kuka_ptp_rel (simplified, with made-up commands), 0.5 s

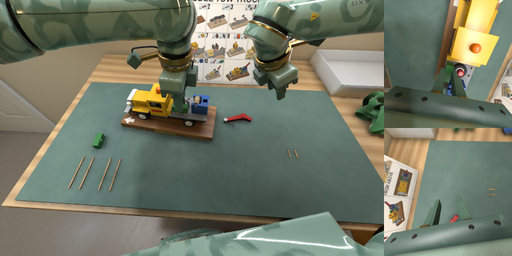R joints 126 45 -119 115 -137 124 104, 468 -314 126, 6 -50 -86, -99 -12 0, 35. L joints 111 7 -96 89 134 -103 3, 464 -32 124, 0 -1 -100, 94 -35 0, 16. Torso joints 272. Base. Head -10 55. Camera 165 -13 436, 57 -10 -82, -17 -98 0

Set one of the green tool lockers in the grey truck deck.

L: PTP_REL {A1 -1.18, A2 0.05, A3 -0.37, A4 0.24, A5 -1.55, A6 0.80, A7 -0.16}
L: GRIP(0.5)
